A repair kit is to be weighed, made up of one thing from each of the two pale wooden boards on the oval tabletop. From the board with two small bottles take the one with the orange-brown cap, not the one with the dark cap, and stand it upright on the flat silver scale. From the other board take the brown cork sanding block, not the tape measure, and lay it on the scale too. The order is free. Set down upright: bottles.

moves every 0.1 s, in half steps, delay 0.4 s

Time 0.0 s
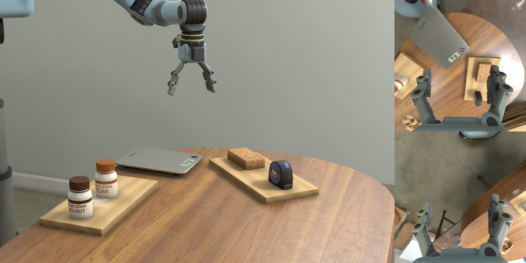C517 R338608597500600500591500542104e307576664 L497610706499600500590501543104e461558777

hold
L487502485498500499500
L471508462495502497500
L454514438491504496500
L443516422488504495500
L437516416486506494500
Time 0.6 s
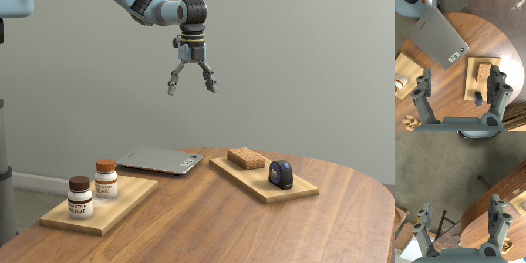C517 R338608597499600500591500542104e307576664 L496611705500600499590501543104e460558776

L437518414482506495500
L437518414479506493500
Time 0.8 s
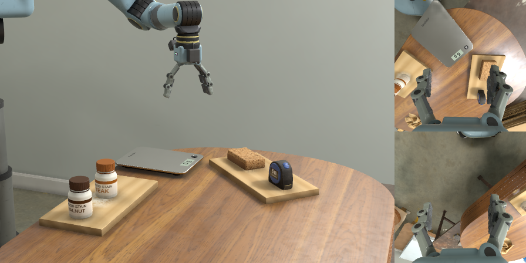C517 R338608597499600500591500542104e307576664 L493612701501600498591501542104e459561774

L437518414479506493500
L438516413479508491500
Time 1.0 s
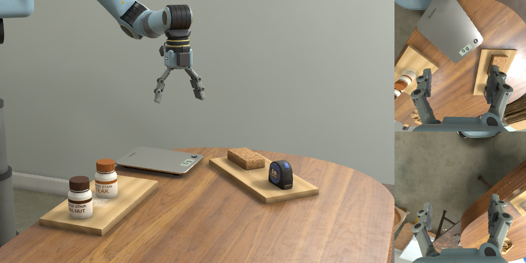C517 R338608596499600500591500542104e307576664 L487614692502600493591501541104e454567769

L438518413479508491500
L437518414479508491500
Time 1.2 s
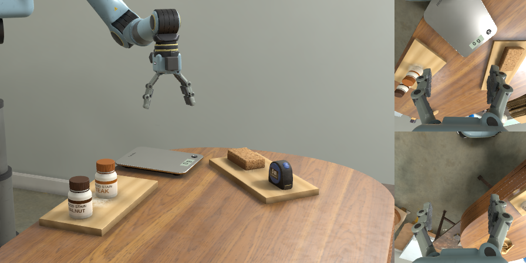C517 R338608596499600500591500542104e307576664 L480616683504599486592501538104e448573763

L437518414479506493500
L437518416479506493500
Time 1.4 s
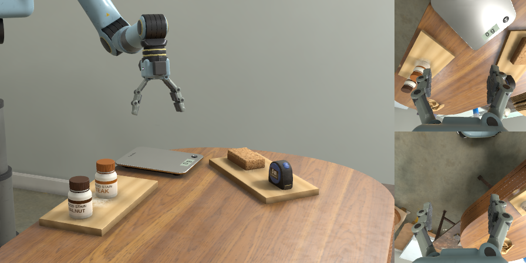C517 R338608596499600500591500542104e307576664 L471618671507597476594501535104e436580755

L437518416481506493500
L441516423484506494500
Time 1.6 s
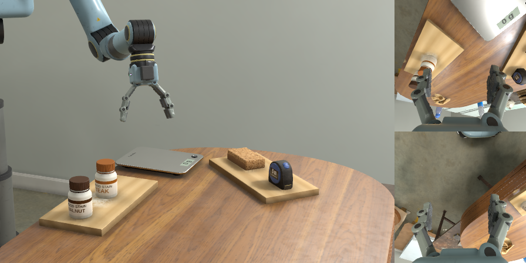C517 R338608596499600500591500542104e307576664 L465620661510595469595501532104e428584749

L448512432486504496500
L458512445491502496500
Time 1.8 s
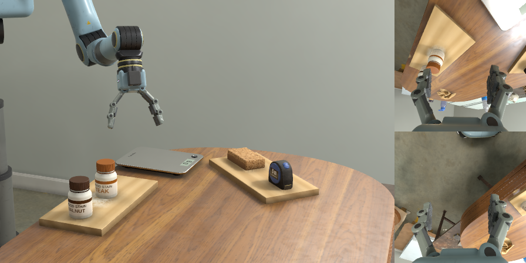C517 R338608596499600500591500542104e307576664 L458622652511592462595501530104e419586744

L468510461493502498500
L481506476
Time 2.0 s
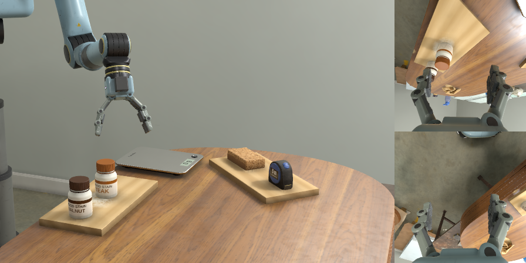C517 R338608596499600500591500542104e307576664 L451624643512589456596501528104e411587739

hold
hold
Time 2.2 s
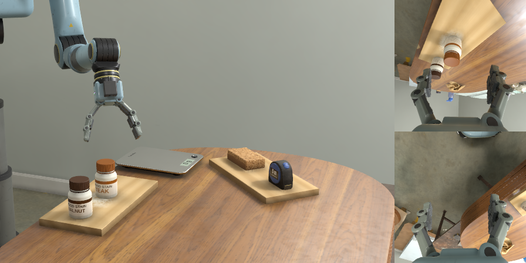C517 R338608596499600500591500542104e307576664 L448625638513588454596500527104e408587737

hold
hold
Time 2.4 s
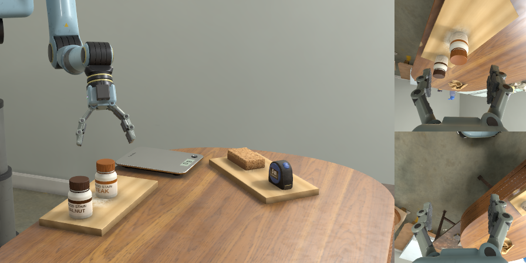C517 R338608596500600500591500542104e307576664 L444626634513587452596500526104e405586734

hold
hold
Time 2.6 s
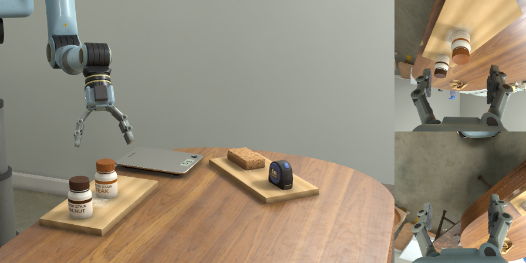C517 R338608596500600500591500542104e307576664 L444626634513587452596500526104e404586732

hold
L501522498500500500477
L502548493
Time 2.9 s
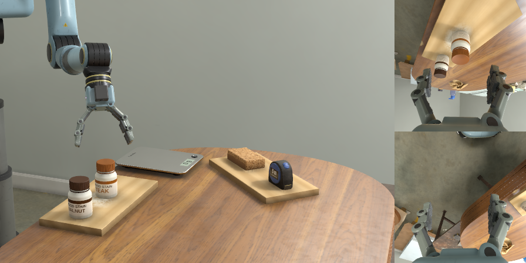C517 R338608596500600500591500542104e307576664 L444626634513587452596500526104e404586733

L503566489
L503572489
L502570491
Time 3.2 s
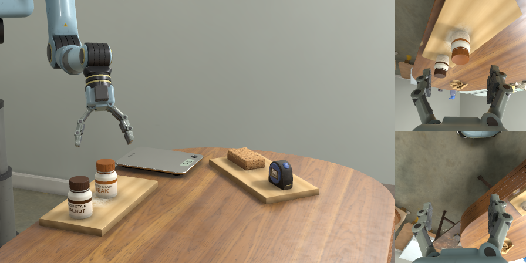C517 R338608596500600500591500542104e307576664 L444626634513586452596500526104e404586733

L502558491
L500544492
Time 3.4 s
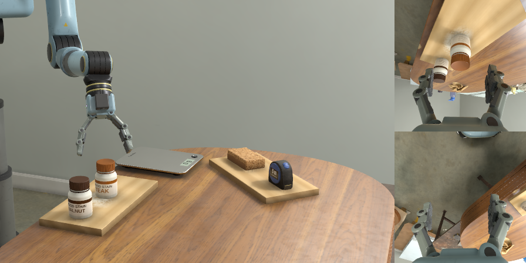C517 R338608596500600500591500542104e307576664 L445635632513587452597500526087e405586732

L501534496
L499518498
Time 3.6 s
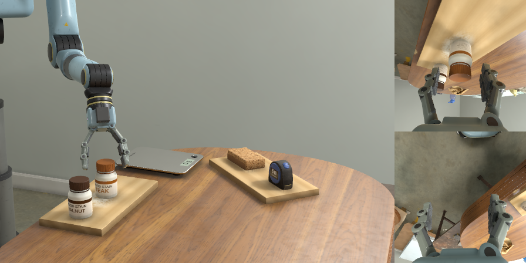C517 R338608596500600500591500542104e307576664 L445643631513587452597500526081e405585731

L500504500
hold
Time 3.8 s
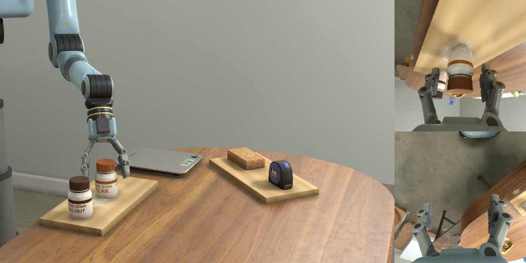C517 R338608596500600500591500542104e307576664 L445648630513587452597500526081e406585729

hold
L500500500500500500464
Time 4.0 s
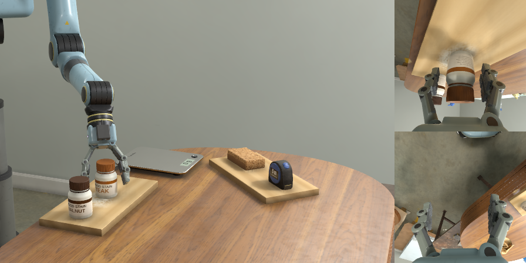C517 R338608596500600500591500542104e307576664 L445650630513587452597500526081e406584728

hold
hold
hold
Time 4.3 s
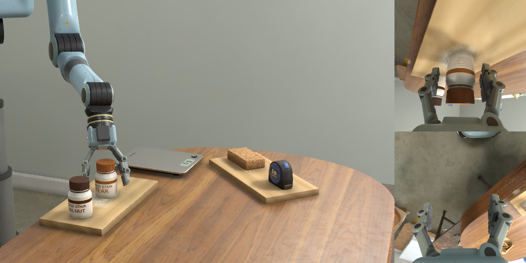C517 R338608596500600500591500542104e307576664 L445650630513587452596500526081e406584728

hold
hold
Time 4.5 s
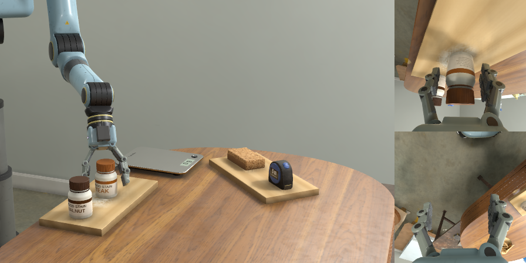C517 R338608596500600500591500542104e307576664 L445650630513587452596500526076e406584728

hold
hold
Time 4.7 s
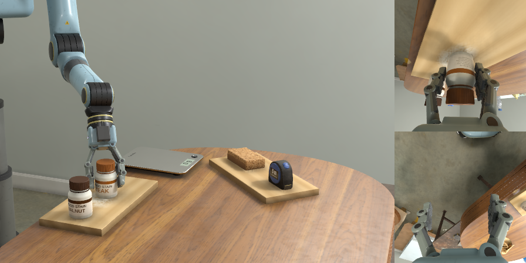C517 R338608596500600500591500542104e307576664 L445650630513587452596500526052e406584728

L499478502500500500490
L499458502
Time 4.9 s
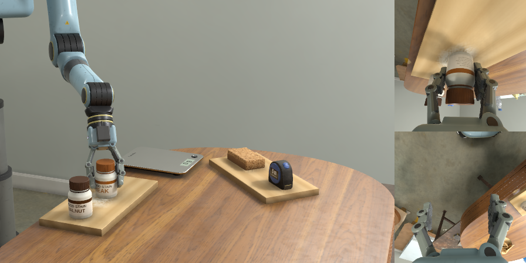C517 R338608596500600500591500542104e307576664 L445650630513587452596500526052e406584728

R499498502 L500446500
L500448500
L500466500
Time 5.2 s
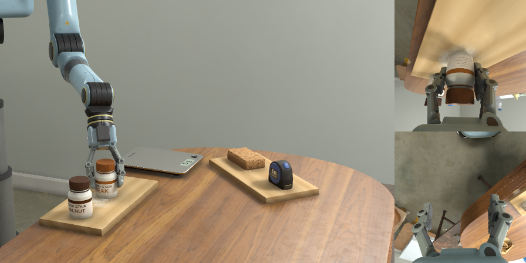C517 R338608596500600500591500542104e307576664 L445649630513587452596500526052e406584729

hold
L500498500
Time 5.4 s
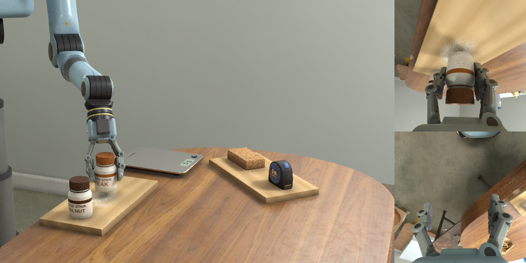C517 R338608596500600500591500542104e307576664 L445645630513587452596500526052e406585729

hold
hold
